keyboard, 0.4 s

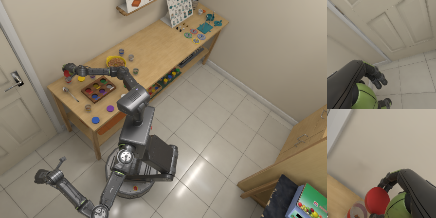R -523 1431 1165, -31 93 21, -76 -38 54, 50, tips 15 15 124, 24 80 125, 6 80 125, -10 43 56, -22 42 51. L -440 1387 332, 1 100 0, 96 -1 -27, 26, tips 15 -26 125, 24 -67 126, 6 -67 126, -10 -40 66, -21 -39 60. Base. Camera 1551, 15 83 53, 98 -18 0

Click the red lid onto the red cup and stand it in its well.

R> a1 f37 s6 x15
